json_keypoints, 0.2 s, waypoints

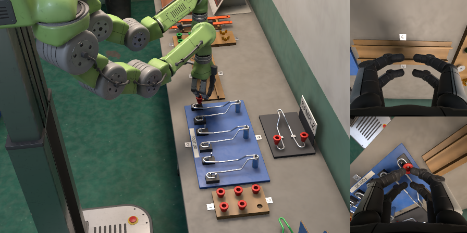R 472 180 82, 0 0 -100, 58 81 0, 7, tips 18 -12 146, 18 11 147, -18 10 147, -18 -10 147. L 498 430 108, 0 0 -100, 1 100 0, 16, tips 19 16 130, 18 -16 131, -18 -16 131, -18 16 131. Base. Camera 261 -1222 1179, 5 76 -65, 99 -11 -4
{"right": {"points": [472.5, 180.7, 202.5, 464.4, 169.1, 82.6, 480.3, 191.4, 82.4], "thumb": [18.4, -12.4, 146.2], "index": [18.4, 10.9, 146.7], "middle": [-18.4, 9.8, 146.6], "ring": [-18.4, -9.7, 146.6]}, "left": {"points": [498.2, 429.8, 228.3, 498.2, 447.6, 108.3, 497.8, 411.8, 108.3], "thumb": [18.7, 16.0, 130.5], "index": [18.4, -15.9, 131.0], "middle": [-18.4, -16.4, 130.7], "ring": [-18.4, 15.8, 130.7]}, "base": [0.0, 0.0, 0.000]}

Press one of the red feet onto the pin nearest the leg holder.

{"right": {"points": [472.3, 179.8, 198.3, 465.4, 169.9, 78.3, 478.7, 188.7, 78.2], "thumb": [18.4, -9.9, 145.2], "index": [18.4, 6.0, 144.7], "middle": [-18.4, 4.3, 144.6], "ring": [-18.4, -4.3, 144.6]}, "left": {"points": [498.4, 429.7, 228.2, 498.3, 447.6, 108.1, 498.0, 411.7, 108.2], "thumb": [18.7, 16.5, 130.4], "index": [18.4, -15.6, 130.8], "middle": [-18.4, -16.2, 130.5], "ring": [-18.4, 16.1, 130.9]}}
